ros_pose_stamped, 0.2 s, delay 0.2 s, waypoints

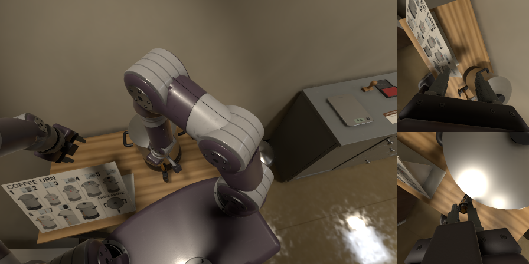R 351 -34 260, 27 14 -95, 47 -88 0, 23. L 429 194 427, 31 0 -95, 62 -76 20, 59. Base. Camera 2 -32 980, 45 -25 -86, -48 -88 0
right_pose: {position: {x: 0.3513, y: -0.0340, z: 0.2601}, orientation: {x: -0.958, y: -0.240, z: -0.152, w: 0.037}}
right_gripper: {position: 0.0226}
left_pose: {position: {x: 0.4286, y: 0.1940, z: 0.4266}, orientation: {x: 0.926, y: 0.344, z: 0.145, w: 0.055}}
left_gripper: {position: 0.0590}
base: {forward: 0.0000, left: 0.0000, turn_left: 0.000}

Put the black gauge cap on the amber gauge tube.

right_pose: {position: {x: 0.3466, y: -0.0427, z: 0.2851}, orientation: {x: -0.958, y: -0.240, z: -0.153, w: 0.037}}
right_gripper: {position: 0.0218}
left_pose: {position: {x: 0.4285, y: 0.1933, z: 0.4268}, orientation: {x: 0.926, y: 0.343, z: 0.145, w: 0.055}}
base: {forward: 0.0000, left: -0.0002, turn_left: 0.001}
